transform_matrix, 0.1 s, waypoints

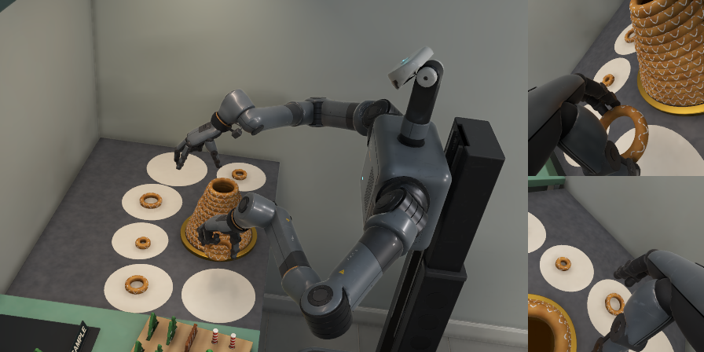R 600 -163 223, -2 -1 -100, 98 17 -2, 96, tips 17 -12 122, 29 105 124, 6 106 124, -13 40 66. L 493 85 131, 0 0 -100, -87 49 0, 75, tips 16 -2 124, 28 -93 125, 6 -94 124, -14 -42 57. Base. Camera 385 1317 1233, 1 -82 -57, -99 -9 11
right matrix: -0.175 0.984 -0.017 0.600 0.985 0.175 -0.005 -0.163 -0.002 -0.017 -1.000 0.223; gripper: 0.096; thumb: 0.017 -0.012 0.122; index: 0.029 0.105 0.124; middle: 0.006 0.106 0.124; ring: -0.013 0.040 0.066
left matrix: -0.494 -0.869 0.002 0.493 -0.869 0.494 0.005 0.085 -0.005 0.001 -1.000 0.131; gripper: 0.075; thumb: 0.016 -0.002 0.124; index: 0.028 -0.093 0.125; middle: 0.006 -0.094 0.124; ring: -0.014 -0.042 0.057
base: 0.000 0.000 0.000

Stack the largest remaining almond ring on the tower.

right matrix: -0.179 0.984 -0.007 0.624 0.984 0.179 0.000 -0.178 0.001 -0.007 -1.000 0.214
left matrix: -0.494 -0.869 -0.003 0.495 -0.869 0.494 0.007 0.068 -0.005 0.006 -1.000 0.157; gripper: 0.061; thumb: 0.018 -0.015 0.124; index: 0.027 -0.086 0.126; middle: 0.006 -0.088 0.124; ring: -0.013 -0.042 0.057
base: 0.000 0.000 0.001
